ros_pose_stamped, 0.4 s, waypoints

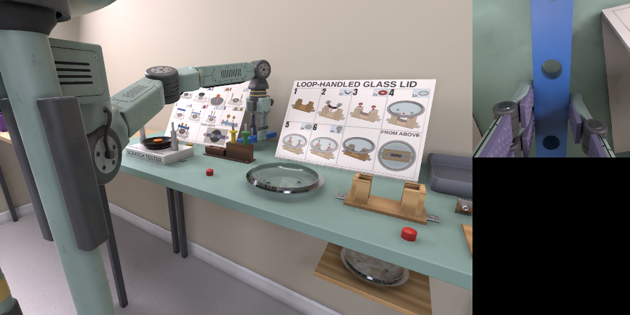R 854 -164 59, 0 0 -100, 44 90 0, 29. Base. Camera -67 -413 274, 89 33 -31, 34 -94 -2
pose: {position: {x: 0.8536, y: -0.1644, z: 0.0590}, orientation: {x: 0.228, y: 0.974, z: 0.000, w: 0.000}}
gripper: {position: 0.0294}
base: {forward: 0.0000, left: 0.0000, turn_left: 0.000}

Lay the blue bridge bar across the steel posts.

pose: {position: {x: 0.8012, y: -0.0994, z: 0.1277}, orientation: {x: 0.409, y: 0.913, z: 0.000, w: 0.002}}
gripper: {position: 0.0185}
base: {forward: 0.0000, left: 0.0002, turn_left: 0.000}
